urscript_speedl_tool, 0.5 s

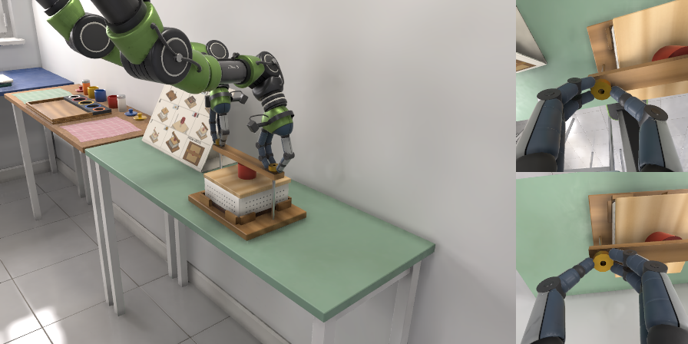R 48 449 1117, -3 100 4, -64 -4 76, 20, tips 0 -19 145, 12 18 146, -12 19 146. L -104 449 1309, -1 100 4, 34 4 -94, 20, tips 0 20 145, 12 -18 146, -12 -17 146. Base. Camera 631, 0 39 92, 100 -1 0

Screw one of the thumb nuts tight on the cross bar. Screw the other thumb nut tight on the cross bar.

speedl(in_tool([0.000, 0.000, 0.000, -0.03, -0.07, 1.27]), a=5) # right
rq_move(245) # right
set_thumb([0.000, 0.004, -0.003]) # right
set_index([0.000, -0.002, -0.002]) # right
set_middle([0.000, 0.000, 0.000]) # right
speedl(in_tool([-0.001, 0.000, 0.000, 0.01, 0.08, 1.28]), a=5) # left
rq_move(245) # left
set_thumb([0.000, 0.000, 0.000]) # left
set_index([0.000, 0.000, 0.000]) # left
set_middle([0.000, 0.000, 0.000]) # left
set_base([0.000, 0.000, 0.000])
